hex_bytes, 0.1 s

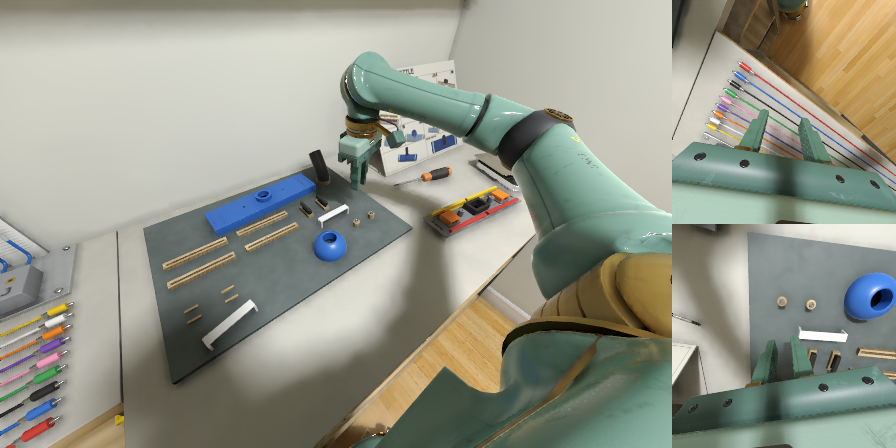R 55 307 463, 1 100 1, -56 1 -83, 20. L -470 245 -44, 0 100 1, -51 0 -86, 43. Base. Head -37 44. Camera 404, 0 70 72, 100 0 0

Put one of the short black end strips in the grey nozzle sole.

71F8F68097F68098E7D208008008008008008009BC800800800800800
